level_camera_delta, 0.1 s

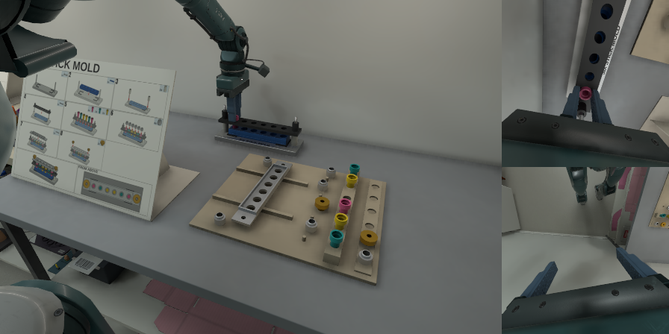R 61 -67 -117, 0 100 0, 8 0 100, 110. L -49 352 827, 0 100 0, -40 0 -92, 21. Base. Camera 425, 0 54 84, 100 0 0

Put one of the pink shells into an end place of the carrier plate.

L500500500500500500511 B500500500
